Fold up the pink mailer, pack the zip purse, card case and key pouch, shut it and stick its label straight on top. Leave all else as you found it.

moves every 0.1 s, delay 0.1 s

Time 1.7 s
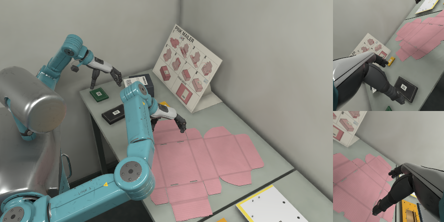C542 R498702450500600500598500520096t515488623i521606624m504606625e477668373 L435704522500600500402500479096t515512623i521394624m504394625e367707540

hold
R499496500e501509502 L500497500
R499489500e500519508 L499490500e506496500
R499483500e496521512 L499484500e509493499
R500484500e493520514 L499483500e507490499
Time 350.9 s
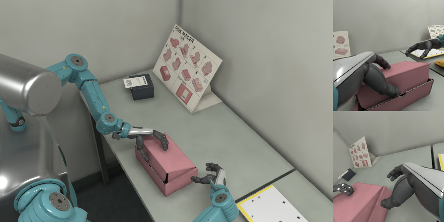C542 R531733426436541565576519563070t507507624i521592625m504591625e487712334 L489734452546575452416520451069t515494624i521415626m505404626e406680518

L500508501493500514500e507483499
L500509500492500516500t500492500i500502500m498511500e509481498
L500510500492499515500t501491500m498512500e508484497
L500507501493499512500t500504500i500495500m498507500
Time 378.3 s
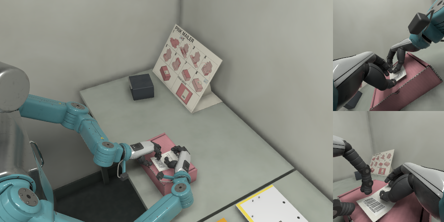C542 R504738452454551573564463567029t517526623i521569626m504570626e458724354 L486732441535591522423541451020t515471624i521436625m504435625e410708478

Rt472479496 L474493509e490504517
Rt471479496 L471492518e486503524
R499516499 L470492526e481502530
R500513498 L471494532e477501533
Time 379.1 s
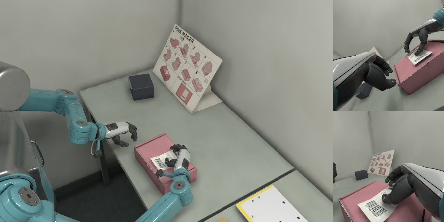C542 R503735451454552572564463567035t504520623i521569626m504570626e459723352 L462726462535591522423541451020t515471624i521436625m504435625e395709500

R485497489t489491498 L478498535
R484505489t495496500 L485499524
R487512491t501499501 L492500513
R493519495t505499502 L497500505
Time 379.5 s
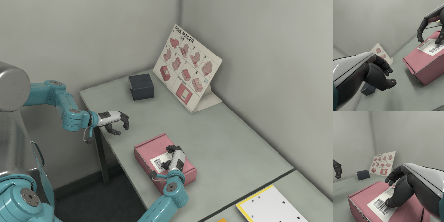C542 R498733447455553572564463567037t494518621i521569626m504570626e457724345 L454725475535591522423541451020t515471624i521436625m504435625e381706513

R495522499t508496502 L500501502
R496522501t507494502 L501501501
R496516502t505491502
R496506502t501489503
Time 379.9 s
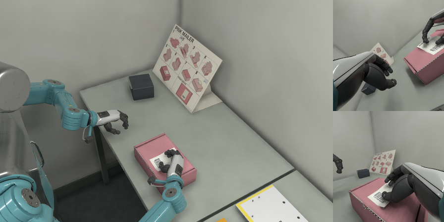C542 R497737446455553572564462567027t510528623i521569626m504570626e455726344 L454725476534591522423541451020t515471624i521436625m504435625e379706514

R497496501t499488503
R500485498t498489502
R505478489t499493500
R512476477t501503499
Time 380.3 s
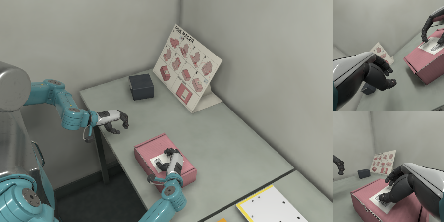C542 R497734445454553572564463568037t513517626i521569626m504570626e456726343 L454725476534591522423541451020t515471624i521436625m504435625e379706514

R517478467t502507499
R519480462500500500500t502507499
R520480461
R520480461
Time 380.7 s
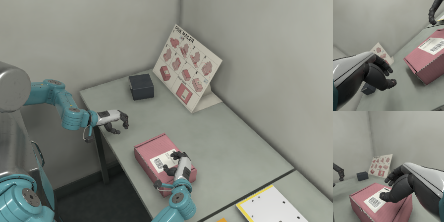C542 R502725433455553572564463568032t514522625i521569626m504570626e458722334 L454725476534591522423541451020t515471624i521436625m504435625e379706514

R520480461
R520480461
R518482465e507484484
R514486473
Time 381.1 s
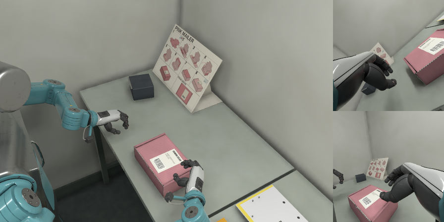C542 R511716416455553572564463568031t515524624i521569626m504570626e461716326 L454725476534591522423541451020t515471624i521436625m504435625e379706514

R509491483
R504496493
hold
hold
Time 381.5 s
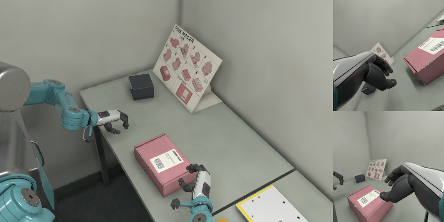C542 R515712408455553572564463568031t515524624i521569626m504570626e462712322 L454725476534591522423541451020t515471624i521436625m504435625e379706513

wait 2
L499500500
L499499499
hold
L500500500
hold
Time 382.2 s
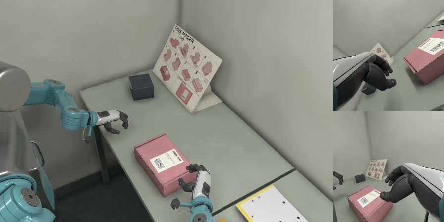C542 R515712408455553572564463568031t515524624i521569626m504570626e462712322 L454725476534591522423541451020t515471624i521436625m504435625e379706513

hold
hold
hold
hold
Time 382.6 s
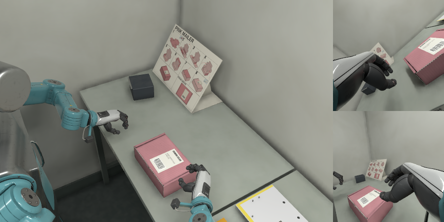C542 R515712408455553572564463568031t515524624i521569626m504570626e462712322 L454725476534591522423541451020t515471624i521436625m504435625e379706513

hold
hold
hold
hold
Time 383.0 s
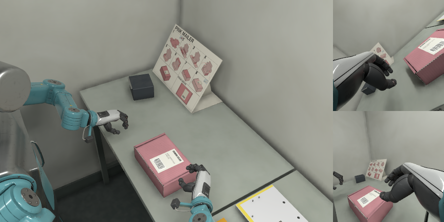C542 R515712408455553572564463568031t515524624i521569626m504570626e462712322 L454725476534591522423541451020t515471624i521436625m504435625e379706513

done
